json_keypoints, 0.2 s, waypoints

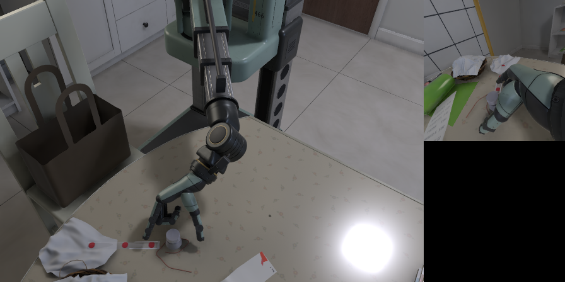R 677 421 29, 60 44 -66, 60 -80 0, 71, tips 15 -12 122, 15 105 124, 6 43 74, -10 40 66. Camera 964 743 759, -55 -42 -72, -61 79 1
{"arm": {"points": [604.5, 367.3, 108.4, 649.8, 457.3, 28.8, 704.1, 384.0, 29.1], "thumb": [14.6, -11.9, 122.5], "index": [14.9, 105.3, 123.8], "middle": [6.3, 43.3, 73.8], "ring": [-9.8, 40.1, 66.0]}}

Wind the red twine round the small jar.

{"arm": {"points": [604.7, 367.3, 118.6, 653.6, 452.5, 39.0, 700.8, 388.8, 39.3], "thumb": [14.6, 0.0, 124.5], "index": [14.9, 100.3, 125.8], "middle": [6.3, 43.0, 73.5], "ring": [-9.9, 40.0, 66.0]}}
